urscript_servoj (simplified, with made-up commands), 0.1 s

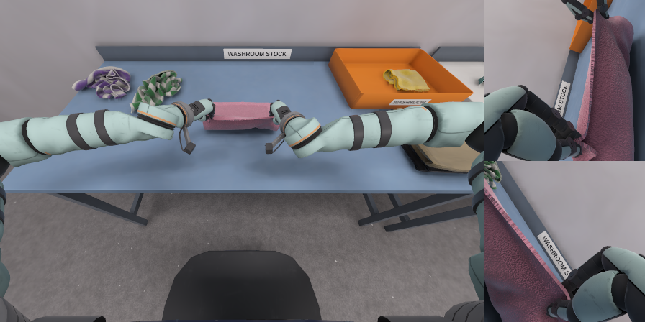R joints 91 59 -91 121 30 -81 117, 582 -104 896, 53 -1 -85, 82 27 51, 0, tips 12 33 105, 18 41 105, 3 43 105. L joints 77 64 -70 119 36 -53 61, 580 105 905, 53 0 -85, -60 70 -38, 0, tips 11 -33 105, 18 -42 105, 4 -46 106. Torso joints 174. Base. Head 0 46. Camera 183 0 1274, 52 0 -85, 0 -100 0
right: servoj([1.5861, 1.0295, -1.5804, 2.1172, 0.5278, -1.4082, 2.0382])
right: rq_move(255)
right: set_thumb([0.012, 0.033, 0.105])
right: set_index([0.018, 0.041, 0.105])
right: set_middle([0.003, 0.043, 0.105])
left: servoj([1.3353, 1.1247, -1.2145, 2.0794, 0.6284, -0.9224, 1.0707])
left: rq_move(255)
left: set_thumb([0.011, -0.033, 0.105])
left: set_index([0.018, -0.042, 0.105])
left: set_middle([0.004, -0.046, 0.106])
set_torso([0.174])
set_base([0.000, 0.000, 0.0000])
set_head([-0.0009, 0.8009])

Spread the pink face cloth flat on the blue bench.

right: servoj([1.5100, 1.0138, -1.5961, 2.1669, 0.4325, -1.4991, 2.1174])
right: set_thumb([0.019, 0.072, 0.080])
right: set_index([0.014, 0.014, 0.088])
right: set_middle([0.005, 0.029, 0.097])
left: servoj([1.2360, 1.1155, -1.2017, 2.1400, 0.4893, -0.9707, 1.1310])
left: set_thumb([0.019, -0.072, 0.080])
left: set_index([0.015, -0.015, 0.089])
left: set_middle([0.004, -0.030, 0.097])
